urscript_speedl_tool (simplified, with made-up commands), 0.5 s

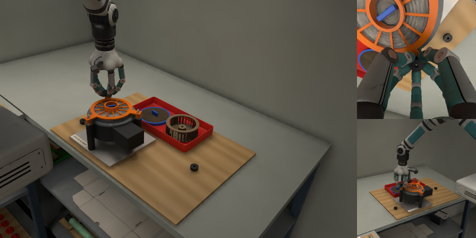R -201 501 939, 0 100 -1, -48 1 87, 19, tips 0 -17 146, 17 -6 146, 11 14 146, -11 14 146, -18 -5 146. Base. Camera 652, 4 53 84, 100 -7 0

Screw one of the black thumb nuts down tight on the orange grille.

speedl(in_tool([0.000, 0.000, -0.001, -0.01, 0.00, 1.95]), a=5)
rq_move(249)
set_thumb([0.000, 0.005, -0.004])
set_index([-0.008, 0.001, -0.005])
set_middle([-0.005, -0.006, -0.005])
set_ring([0.005, -0.006, -0.005])
set_little([0.006, 0.001, -0.005])
set_base([0.000, 0.000, 0.000])
